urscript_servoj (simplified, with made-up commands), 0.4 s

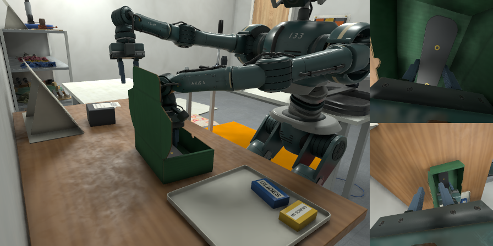R joints 96 21 -81 43 -80 95 -66, 625 -178 240, 0 26 -97, -100 0 0, 37. L joints 82 -1 -96 47 89 -80 138, 566 -3 45, -1 -1 -100, 100 1 -1, 55. Torso joints 358. Base. Camera 859 675 399, -44 -83 -34, -89 46 3
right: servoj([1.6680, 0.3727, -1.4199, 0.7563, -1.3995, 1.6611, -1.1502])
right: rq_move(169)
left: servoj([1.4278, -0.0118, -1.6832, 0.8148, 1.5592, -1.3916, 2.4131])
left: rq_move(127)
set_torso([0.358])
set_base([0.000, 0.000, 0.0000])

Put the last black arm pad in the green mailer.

left: servoj([1.4143, -0.0173, -1.6846, 0.8019, 1.5513, -1.3817, 2.4080])
left: rq_move(99)
